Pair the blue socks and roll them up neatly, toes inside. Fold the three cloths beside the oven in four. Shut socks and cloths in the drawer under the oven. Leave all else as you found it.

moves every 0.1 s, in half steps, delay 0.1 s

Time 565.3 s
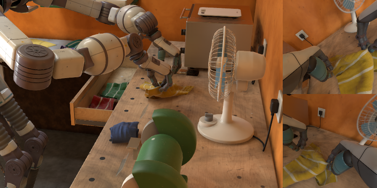C524 R520663648504595532599500487000t521551652i530569654m506568653e416604545 L532665691500600499404500527003t521454653i530431655m506431654e454623801

L497510492t500502501
L497512494500498500500t500504500i500496500m500496500
L499512494t500503500
L500512496500498500500t500503500i500497500m500497500
L500514496i500498500
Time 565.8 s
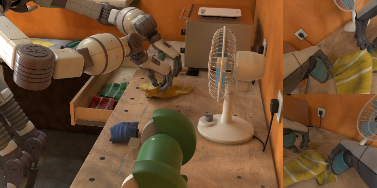C524 R520663648504595532599500487000t521551652i530569654m506568653e416604545 L532668689500600499403500525012t521458653i530426655m506426654e454625799

L500514498500496498500t500504500i500497500m500497500
L500514498t500503500
L498516498500498500500t500503500i500497500m500497500
L500516498500498500500
L500516500t500503500i500497500m500497500
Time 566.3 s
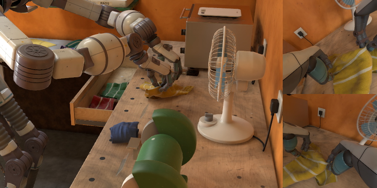C524 R520663648504595532599500487000t521551652i530569654m506568653e416604545 L532672688501600499403501523020t521462653i530422655m506422654e453627798

L500514500500498500500
L500514500t500503500i500497500m500497500
L500512498500498500500
L500512498t501503500i500497500m500497500
L500510498500498500500t501506500i500495500m500494500
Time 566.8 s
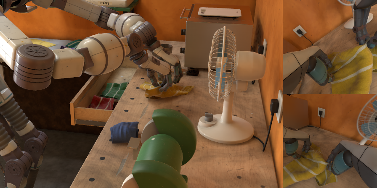C524 R520663648504595532599500487000t521551652i530569654m506568653e416604545 L532676688501600499402501521027t521466653i530418655m506418654e453629797

L500510500t500509500i500492500m500492500
L500510500500498500500t500510500i500490500m500490500
L498508500t500510500i500489500m500490500e502498500
L498506500t500502500i500497500m500497500
L500506500t500501500
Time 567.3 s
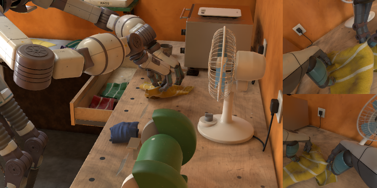C524 R520663648504595532599500487000t521551652i530569654m506568653e416604545 L532678688501600499402501520052t521477653i530405655m505405654e453629797

L500506500i500501500m501500500
L500506500500498498500t500499500i500501500m501500500
Lt501495500i500503500m500501500
Lt501490499i500506499m500503499
Lt501486498i500508499m500504499
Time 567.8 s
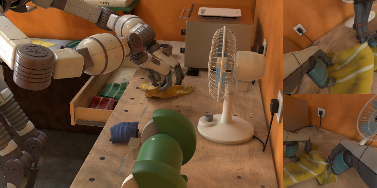C524 R519663648504595532599500487000t521551652i530569654m506568653e416604545 L532678688501600499402501519048t521476653i530408655m506406654e453629797

Lt501486498i500507499m500504499
Li500506499m500504500
L500504500500500498500t501493499i500505499m500505500
Lt500495499i500504499m500505500
L500504500500500498500t500495500i500504500m500504500
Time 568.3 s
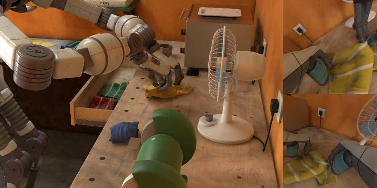C524 R520663648504595532599500487000t521551652i530569654m506568653e416604545 L532678688502600499402502519023t522459651i530419653m506413653e452630797

L500502500t500496500i500504500m500503500
Lt500496500m500503500
Li500503500m500504500
Lt500500501i500501500
Lt500503501i500499500
